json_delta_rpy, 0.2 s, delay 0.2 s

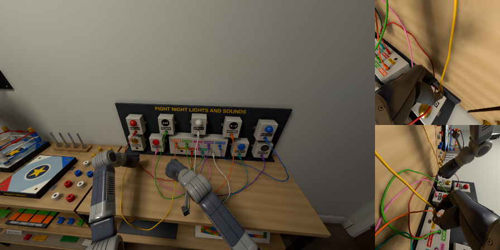R 551 89 98, 80 -9 -60, 17 98 8, 1, tips 12 36 124, 16 58 125, 6 45 63, -10 43 56, -22 42 51. L 633 378 54, 76 47 -45, -16 80 58, 2, tips 15 -34 124, 16 -58 125, 7 -44 65, -10 -42 57, -22 -41 52. Base. Camera 122 9 626, 84 7 -54, 8 -100 0

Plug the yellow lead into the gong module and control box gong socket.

{"right": {"position": {"x": 33.9, "y": 1.7, "z": -11.8}, "rotation": {"roll": -0.3, "pitch": -0.5, "yaw": 2.3}, "grip": 0.00}, "left": {"position": {"x": 13.8, "y": -0.3, "z": -0.4}, "rotation": {"roll": -0.1, "pitch": 1.0, "yaw": -2.5}, "grip": 0.00}}
